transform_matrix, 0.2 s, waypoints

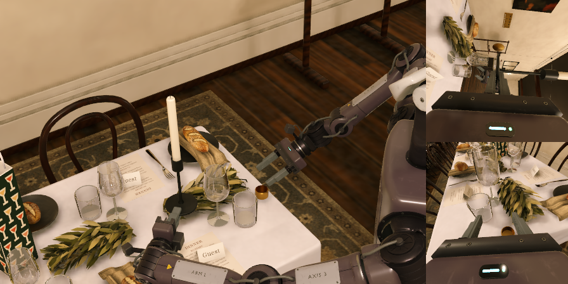R 479 -388 113, 73 48 -50, 55 -84 0, 68. L 650 -37 247, -2 -100 -1, 0 -1 100, 6. Camera 167 1228 1540, 22 -75 -62, -97 -24 -5
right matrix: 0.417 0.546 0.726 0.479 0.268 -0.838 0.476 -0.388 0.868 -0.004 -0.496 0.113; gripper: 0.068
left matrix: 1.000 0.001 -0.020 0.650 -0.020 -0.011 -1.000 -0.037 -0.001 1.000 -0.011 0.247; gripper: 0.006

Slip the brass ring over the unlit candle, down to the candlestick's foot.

right matrix: 0.425 0.520 0.740 0.480 0.259 -0.854 0.451 -0.412 0.867 0.000 -0.498 0.078
left matrix: 1.000 0.001 -0.021 0.650 -0.021 -0.003 -1.000 -0.037 -0.001 1.000 -0.003 0.248; gripper: 0.000
